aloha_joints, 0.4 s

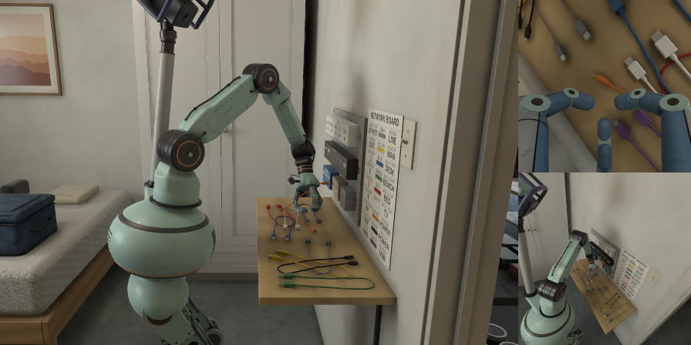R joints -19 41 100 -38 52 -37, 462 50 865, -3 -49 -87, 6 87 -49, 28, tips 0 -22 133, 19 11 133, -19 11 132. Torso joints 285. Base. Camera -144 -1226 1344, 29 93 -23, 96 -30 1
[-0.337, 0.715, 1.738, -0.671, 0.908, -0.652, 0.20, 0.000, -0.022, 0.133, 0.019, 0.011, 0.133, -0.019, 0.011, 0.132, 0.285, 0.000, 0.000, 0.000]

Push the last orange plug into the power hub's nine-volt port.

[-0.300, 0.785, 1.694, -0.630, 0.924, -0.568, 0.20, 0.000, -0.022, 0.133, 0.019, 0.011, 0.133, -0.019, 0.011, 0.132, 0.285, 0.000, 0.000, 0.000]
